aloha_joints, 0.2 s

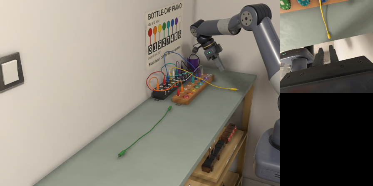R joints 30 46 56 -21 103 -37, 431 -300 940, -53 -10 -84, 13 -99 3, 20. Torso joints 398. Base. Camera 30 1211 1467, 46 -80 -40, -87 -49 -2
[0.519, 0.798, 0.985, -0.362, 1.796, -0.648, 0.18, 0.398, 0.000, 0.000, 0.000]

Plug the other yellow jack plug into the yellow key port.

[0.509, 0.904, 0.962, -0.454, 1.850, -0.655, 0.18, 0.398, 0.000, 0.000, 0.000]
